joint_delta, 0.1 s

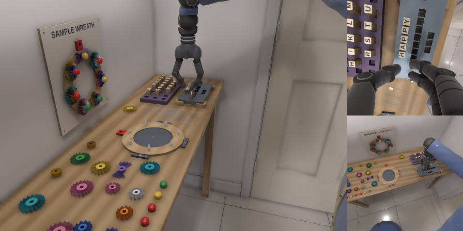R joints 121 46 -126 96 -77 19 -67, 790 -408 80, -2 -2 -100, -92 -38 3, 17, tips 0 -21 177, 15 19 178, -15 18 178. Torso joints 510. Base. Camera 218 540 478, 51 -74 -45, -83 -56 0

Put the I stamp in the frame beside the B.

R478460504428507515490500t500501500i500500500m500500500
